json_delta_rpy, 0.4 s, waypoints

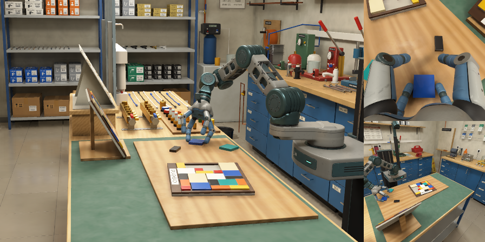R 510 -268 54, 34 55 -77, 32 -83 -45, 94, tips 0 -57 158, 56 0 157, 0 56 157, -56 0 157. Base. Camera 1061 1698 563, -24 -95 -22, -97 24 1

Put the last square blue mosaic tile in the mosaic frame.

{"arm": {"position": {"x": 0.5, "y": -0.3, "z": -8.8}, "rotation": {"roll": 0.1, "pitch": 0.2, "yaw": -0.1}, "grip": 0.52, "thumb": {"thumb_x": 0.0, "thumb_y": 8.4, "thumb_z": 0.0}, "index": {"index_x": -7.8, "index_y": 0.0, "index_z": 0.1}, "middle": {"middle_x": 0.0, "middle_y": -2.1, "middle_z": 0.8}, "ring": {"ring_x": 1.2, "ring_y": 0.0, "ring_z": 0.8}}}
